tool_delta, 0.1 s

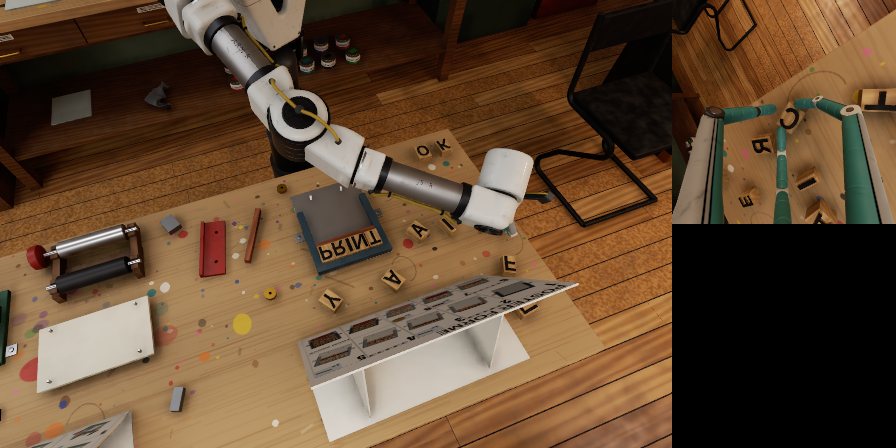R 354 812 544, 28 90 32, -60 43 -67, 36, tips 0 -20 197, 25 9 198, -25 10 198. Base. Camera 839, -2 84 54, 100 3 0

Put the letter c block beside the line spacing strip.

R501500500500500500506t500491503i501506502m499506502
